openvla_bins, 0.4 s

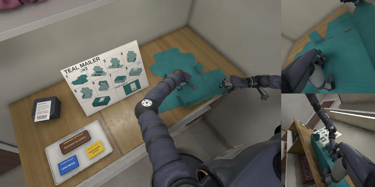R 485 -21 956, -63 36 69, -78 -34 -53, 30, tips 16 16 107, 16 78 108, 6 44 75, -10 40 66, -22 39 60. L 276 -53 1036, 0 50 87, -68 64 -37, 30, tips 16 -16 107, 16 -78 107, 6 -43 74, -10 -40 66, -22 -39 59. Base. Camera 870, -1 -50 -86

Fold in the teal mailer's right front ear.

120 104 136 128 127 128 78 128 128 128 128 128 128 128 128 128 128 128 128 128 128 128 128 128 128 128 128 128 80 128 128 128 128 128 128 128 128 128 128 128 128 128 128 128 128 128 128
